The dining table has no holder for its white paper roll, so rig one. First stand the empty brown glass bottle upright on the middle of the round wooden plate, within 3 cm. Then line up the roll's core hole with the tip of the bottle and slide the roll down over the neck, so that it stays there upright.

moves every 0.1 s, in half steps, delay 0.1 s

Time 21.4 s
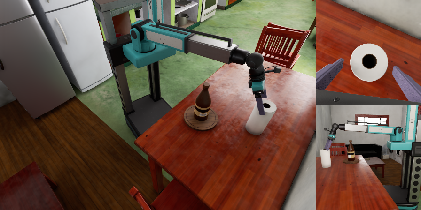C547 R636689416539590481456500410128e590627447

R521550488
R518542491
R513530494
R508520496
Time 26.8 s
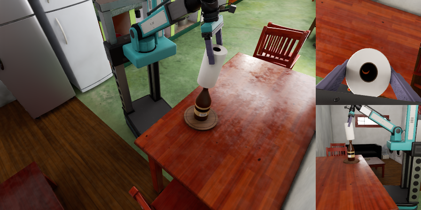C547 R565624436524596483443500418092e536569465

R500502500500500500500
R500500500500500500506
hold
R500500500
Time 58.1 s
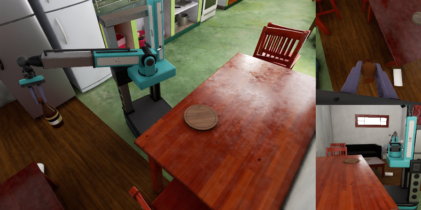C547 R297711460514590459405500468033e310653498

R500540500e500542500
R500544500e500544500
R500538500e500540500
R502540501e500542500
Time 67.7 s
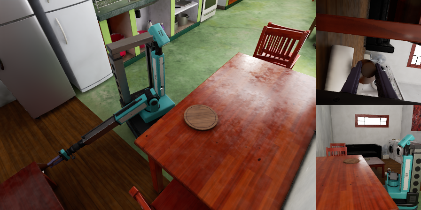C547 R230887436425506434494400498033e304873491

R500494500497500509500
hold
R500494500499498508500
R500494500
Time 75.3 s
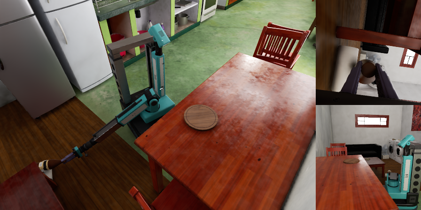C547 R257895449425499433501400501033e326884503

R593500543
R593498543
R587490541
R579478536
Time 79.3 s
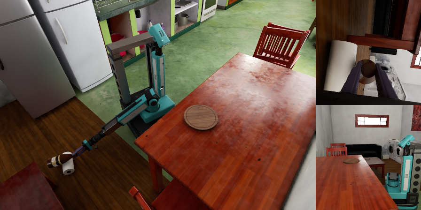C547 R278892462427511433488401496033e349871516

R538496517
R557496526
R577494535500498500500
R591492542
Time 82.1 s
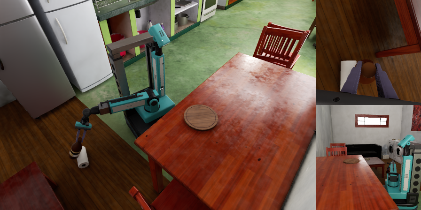C547 R311837466467577446416450480033e358787514

R525454494505502472500
R525452494506502470500
R528446493507502468500
R530442493506502470500
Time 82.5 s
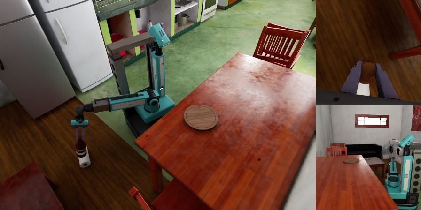C547 R317827465487587452406474479033e350773509

R530438491505502472500
R529440491504502476500
R522452493503500484500
R514470496500500494500
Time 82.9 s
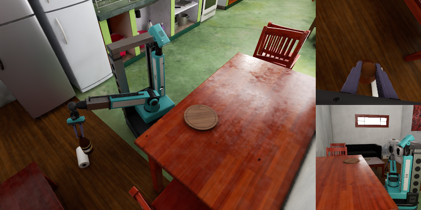C547 R322816464504590456402495480033e342760504

R505484498
hold
hold
R500496500501500498500
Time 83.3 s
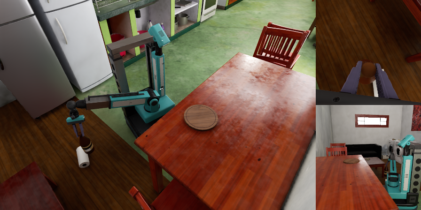C547 R324813463507590456402497480033e341757503

R500496500501500496500
hold
hold
R499496502500500500500
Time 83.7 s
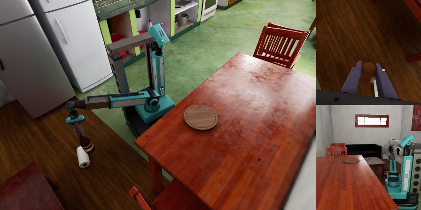C547 R324813463508590457402499480033e340757503

hold
hold
hold
R500494500
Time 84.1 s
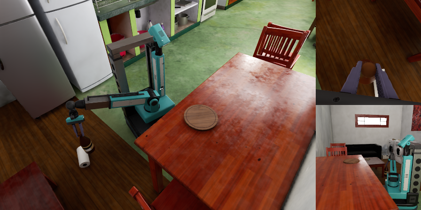C547 R324813463509590457402499480033e340757503

R500488500e497490501
R502478501
R500468500e498470499
R500462500501500498500e496462501
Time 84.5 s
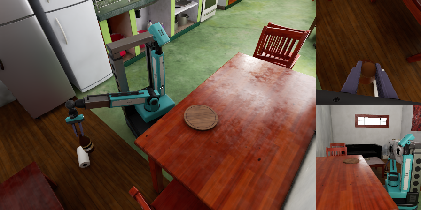C547 R324810463508590457402499480033e340754503

R500452500e496452501
R502448501e500450500
R500444500e499446502
R500446500e500448500
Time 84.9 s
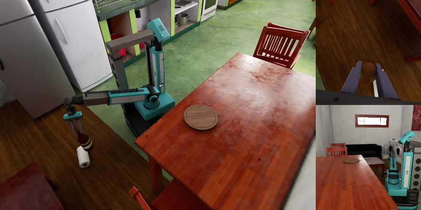C547 R324802463509590457402500480033e340745502

R499454502e499454502
R502458501e501458503
R500456500e499456502
R500450500e499450502
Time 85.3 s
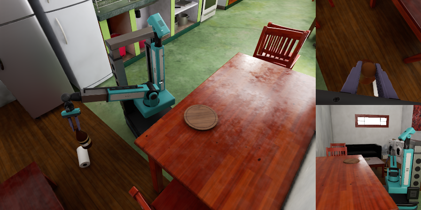C547 R324791463509590457402500480033e340736502

R499448502e500450500
R502462501e499464502
R502464501e502464501
R500456500e499456502
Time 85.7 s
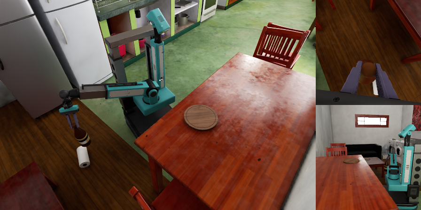C547 R324782463509590457402500480033e340727502

R499450502e499450502
R500452500e500452500
R500448500e499448502
R500448500e500450500
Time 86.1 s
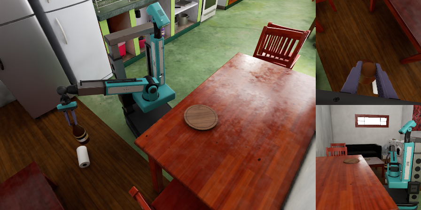C547 R324772463509590457402500480033e340717502

R500460500e499460502
R502460501e499460502
R502454501e501454503
R499452502e499452502
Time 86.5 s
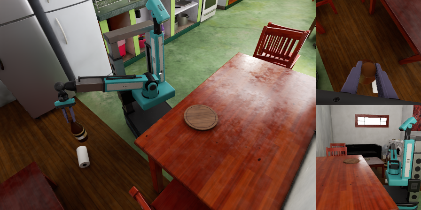C547 R324763463509590457402500480033e340709502

R500452500e500452500
R500450500e500452500
R500460500e500462500
R500474500e499474502
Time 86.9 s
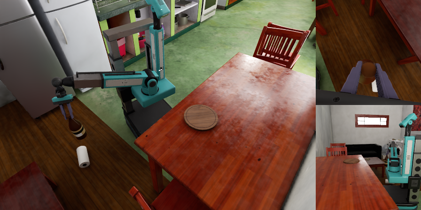C547 R324754463509590457402500480033e340699502

R502468501e501468503
R502460501e501460503
R499464502e499462502
R500472500e500472500
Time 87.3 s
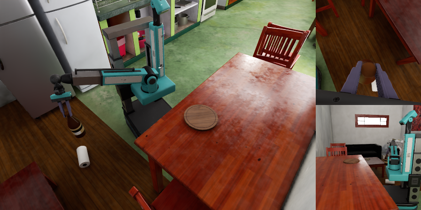C547 R324748463509590457402500480033e340692502

R500480500e500480500
hold
hold
hold
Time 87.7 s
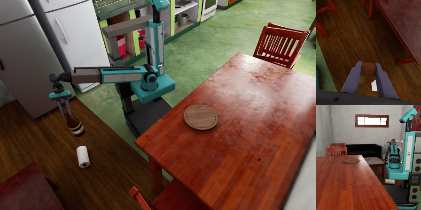C547 R324745463509590457402500480033e340689502

hold
hold
R506488496
R515480486
R530466474
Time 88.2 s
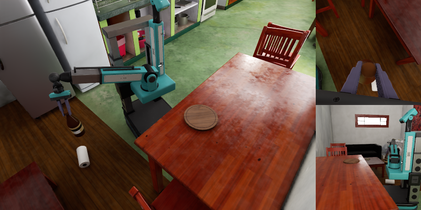C547 R324744463509590457402500480033e340688502

R540452463
R553438451
R560432442
R564428437
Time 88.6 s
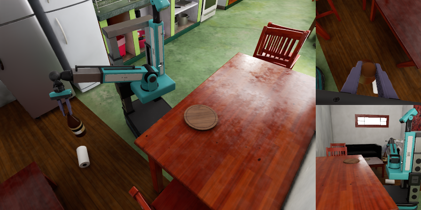C547 R332736455509590458402500480033e347681495

R564428437
R563426439
R563426439
R563428439
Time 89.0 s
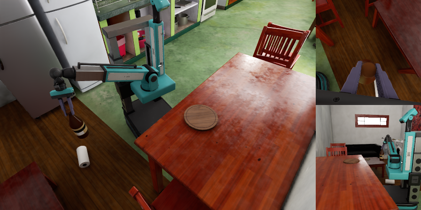C547 R346721442509590458402500480033e359668484

R563430439
R563428439
R564428437
R564428437
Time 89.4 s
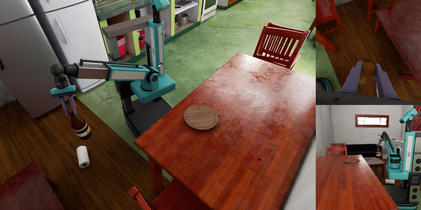C547 R360706429509590458402500480033e370655472

R563428439
R564428442
R565428440498498499500
R569430441498496499500
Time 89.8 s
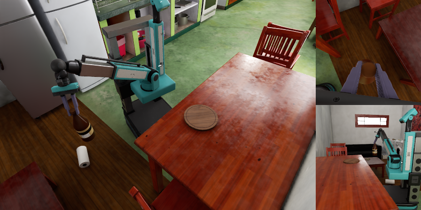C547 R374692416509590458402500480033e382642461

R572434444498494499500
R579438449497492501500
R584442453497490501500
R592448460500490500500
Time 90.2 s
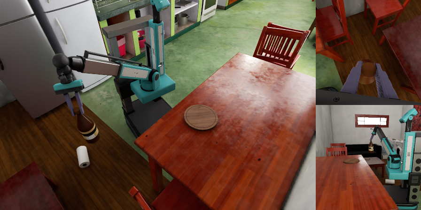C547 R389678403511590458403500476033e394630449

R596452466501490498500
R603460472498490499500
R605466477498488499500
R609474485498488499500
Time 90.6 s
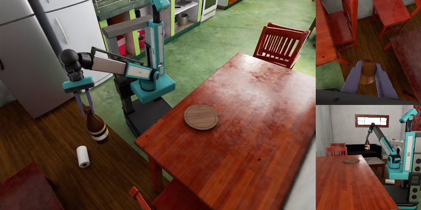C547 R410668396514590459405500469033e410621442

R610480489500486500500
R611484496500486500500
R612488501501486498500
R614492501499486497500
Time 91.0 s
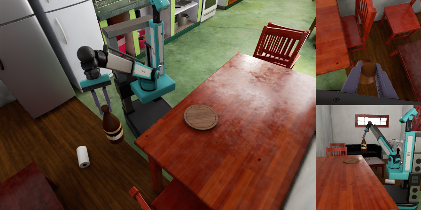C547 R434665393517590460409499460033e428618439

R614492501498486499500
R614490501500486500500
R613488505500484500500
R611490509500484500500
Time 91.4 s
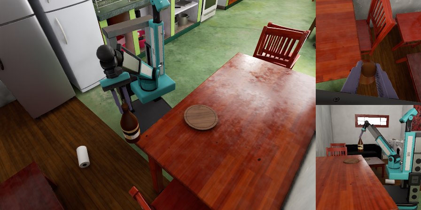C547 R458664393521590462413499451033e447617438

R610492513500486500500
R610492519501486498500
R610492525499486497500
R610494532499486497500
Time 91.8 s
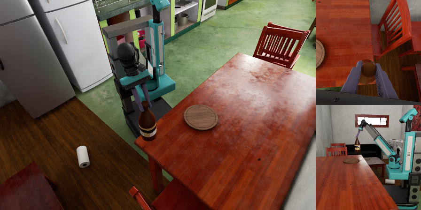C547 R482662396525590465419499441033e465616439

R608496535500484500500
R605496540500484500500
R603494546500486500500
R600496554501488498500
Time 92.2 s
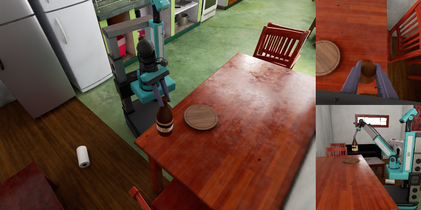C547 R506662403529590467426499433033e483617444

R597498557501488498500
R594498558501488498500
R594498560500488500500
R595498562500488500500
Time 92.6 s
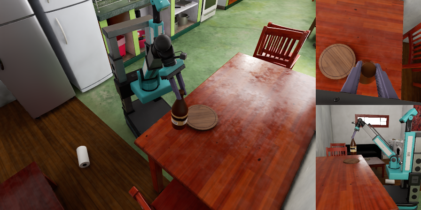C547 R527662415532590470432500427033e500617453

R595500562500490500500
R593504562501492498500
R590508558501492498500
R580512551501494498500
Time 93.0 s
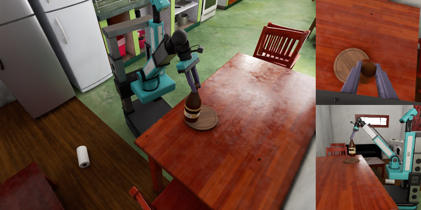C547 R547664428533590472437499422033e516618463

R566516542500494500500
R541518527
R520516515
R504510506
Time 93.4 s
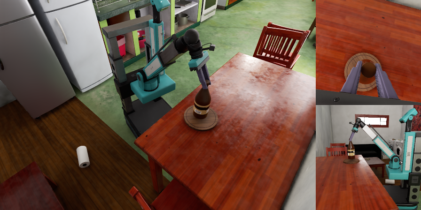C547 R561668437535590473441499420033e527622471

hold
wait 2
R500496500
hold
hold
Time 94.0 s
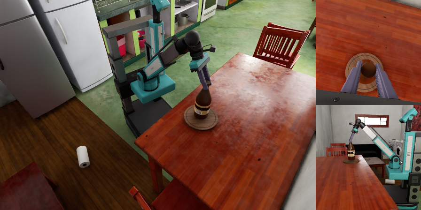C547 R562669438535590474441499420033e528624471

R500498500
hold
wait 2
R499502502
R499508502
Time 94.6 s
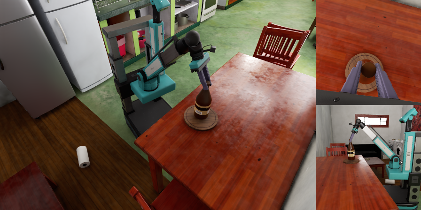C547 R562670438535590474441499420033e528624471

R500514500
R498514499
R497512501
R497508501
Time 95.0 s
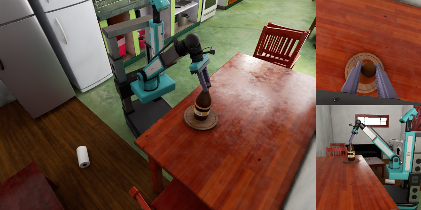C547 R562673438535590474441499420033e528627471

R500508500
hold
hold
R501512498502500501540
R501512498502500501540
